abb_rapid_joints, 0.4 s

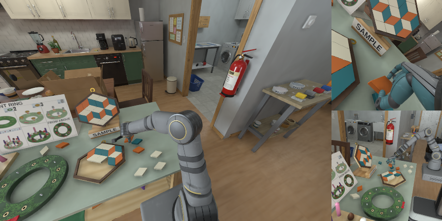R joints 15 30 47 107 -73 35 79, 524 177 856, 0 2 -100, 100 -2 0, 21, tips 14 16 91, 14 61 92, 6 38 54. Torso joints 465. Base. Camera 19 127 1449, 72 -30 -63, -38 -93 0
MoveAbsJ [15.4,30.5,47.2,106.9,-72.9,35.1,79.4], vmax, fine, tool0;
g_MoveTo 21.4;
Set_thumb [13.7,15.7,90.9];
Set_index [13.6,61.4,91.8];
Set_middle [5.6,37.9,54.0];
Set_torso [465.1];
Set_base [0.0,0.0,0.0];

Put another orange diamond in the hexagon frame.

MoveAbsJ [8.3,29.8,52.2,110.4,-74.0,31.8,76.4], vmax, fine, tool0;
g_MoveTo 6.1;
Set_thumb [13.5,19.2,89.6];
Set_index [14.8,56.3,90.5];
Set_middle [5.6,37.9,53.9];
Set_base [0.1,0.1,0.0];
